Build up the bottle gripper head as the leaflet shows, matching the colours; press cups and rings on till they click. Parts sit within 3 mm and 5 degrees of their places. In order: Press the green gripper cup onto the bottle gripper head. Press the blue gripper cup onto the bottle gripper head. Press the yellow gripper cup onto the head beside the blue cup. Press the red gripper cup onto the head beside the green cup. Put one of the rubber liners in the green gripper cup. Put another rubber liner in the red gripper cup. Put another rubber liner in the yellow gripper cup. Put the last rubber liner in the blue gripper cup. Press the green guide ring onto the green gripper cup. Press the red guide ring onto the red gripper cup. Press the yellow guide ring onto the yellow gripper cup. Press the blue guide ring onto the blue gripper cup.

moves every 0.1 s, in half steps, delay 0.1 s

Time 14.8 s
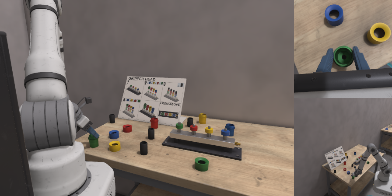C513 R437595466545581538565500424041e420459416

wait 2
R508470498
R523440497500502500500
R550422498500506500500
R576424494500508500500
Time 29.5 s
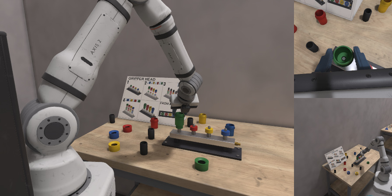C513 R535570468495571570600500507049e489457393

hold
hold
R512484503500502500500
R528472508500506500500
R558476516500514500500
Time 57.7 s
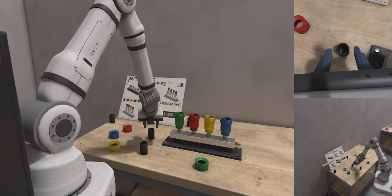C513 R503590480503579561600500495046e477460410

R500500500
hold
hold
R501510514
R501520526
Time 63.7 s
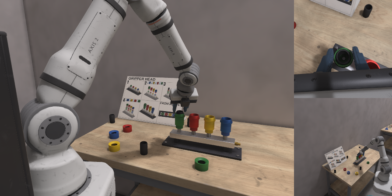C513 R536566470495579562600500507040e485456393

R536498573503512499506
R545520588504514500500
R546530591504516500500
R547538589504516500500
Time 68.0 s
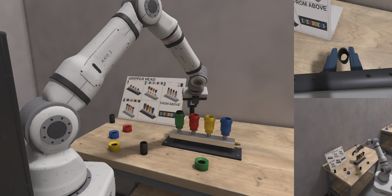C513 R555567491504574567600500494023e495468405

R484442406498486499500
R484448406500488500500
R486458410499488502500
R488482427499492502500
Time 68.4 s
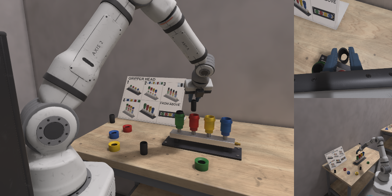C513 R552556473498574567600499503023e490458392

R492504451497494501500
R496512476
R498506492500498500500
hold
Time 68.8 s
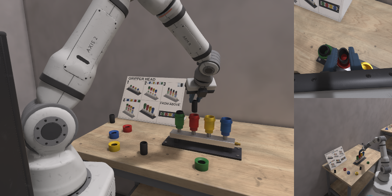C513 R550554462495575566600500507023e488455386

hold
hold
R501508498
R500516496
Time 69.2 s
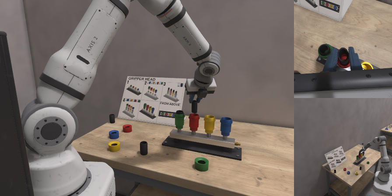C513 R550555462495574567600500508023e488455386

R500528496
R501534498
R500540500
R500544500
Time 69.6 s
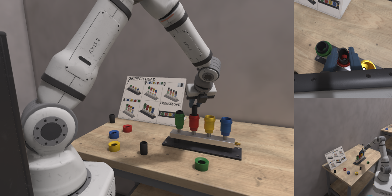C513 R550560461495574567600500508023e491456387

R498540499
R500530500
R500514500
hold
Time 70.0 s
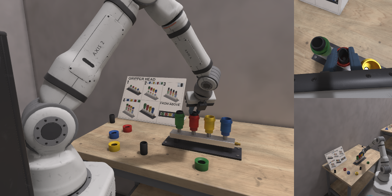C513 R550568461495574567600500508023e494459389

hold
hold
hold
R500500500500500500517
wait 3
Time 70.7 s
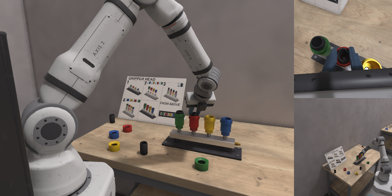C513 R550568461495574567600500508029e494460389

hold
hold
hold
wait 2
R489480507500498500500
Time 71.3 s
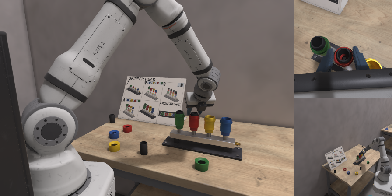C513 R550568461495574567600500508040e494460389

R474464520
R446466540500494500500
R425484555500492500506
R414504565500490500500
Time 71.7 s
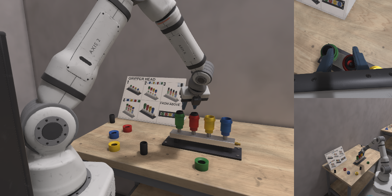C513 R543562466493574567599500510040e490457390

R411512568500490500500
R411520568499488502500
R412524566500490500500
R412526566500490500500
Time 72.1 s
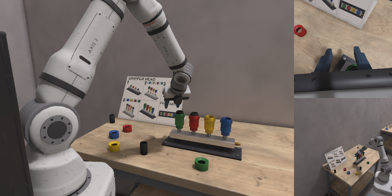C513 R525565480488575565598500518046e483456396

R410526565500490500500
R412526566500490500500
R412526566500490500500
R412526566500490500500
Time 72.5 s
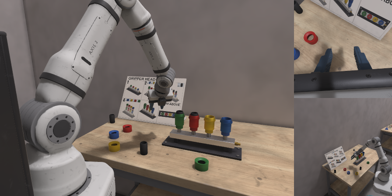C513 R507571493484575564597500524046e478458405

R412524566500490500500
R413526564500492500500
R412526566500492500500
R412526566500492500500
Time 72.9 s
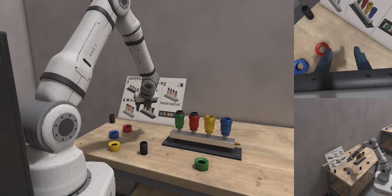C513 R489576506480575563595500530046e472461414

R413526567500492500500
R414526565502492501500
R413526564502494501500
R413524564500494500500
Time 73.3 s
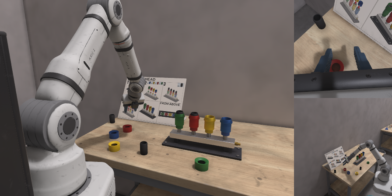C513 R472582519477575562594500535046e465467424

R412524566500494500500
R414524565
R415524564500496500500
R428520555
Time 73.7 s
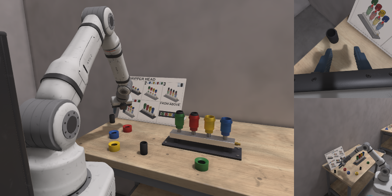C513 R454587532475576561592500538046e457473433

R444516543
R469508524
R488502509
hold
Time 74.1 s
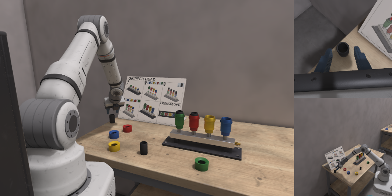C513 R444590540474576560592500539046e451479439

hold
hold
R495508513
R491518527
R488528528
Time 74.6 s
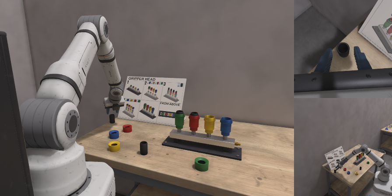C513 R444590540474576560592500539046e451480440

R494528517
R499518506
hold
hold
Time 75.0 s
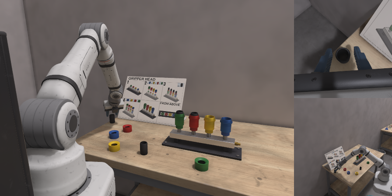C513 R442596544474576560592500539046e450485443

R498498499500498500475
hold
hold
hold
